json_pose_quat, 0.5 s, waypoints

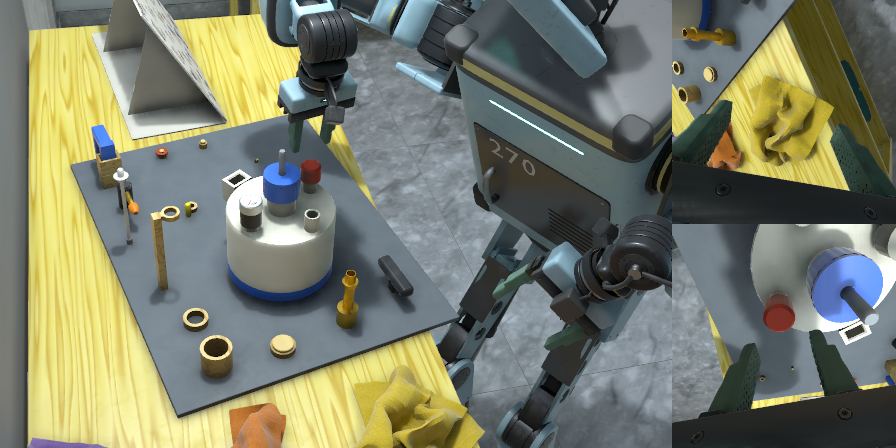R 337 -287 1066, -4 -16 -99, 97 -24 0, 46. L 343 166 1033, 16 -50 -85, -25 81 -52, 90. Base. Camera 1127 541 1911, -54 -52 -67, -73 68 6
{"right": {"position": [0.337, -0.287, 1.066], "rotation": [0.051, 0.785, 0.613, -0.067], "gripper": 0.046}, "left": {"position": [0.343, 0.166, 1.033], "rotation": [0.041, -0.144, 0.951, -0.269], "gripper": 0.090}, "base": [0.000, 0.000, 0.000]}

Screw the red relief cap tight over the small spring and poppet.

{"right": {"position": [0.337, -0.286, 1.065], "rotation": [0.049, 0.443, 0.895, -0.025]}, "left": {"position": [0.343, 0.166, 1.032]}}
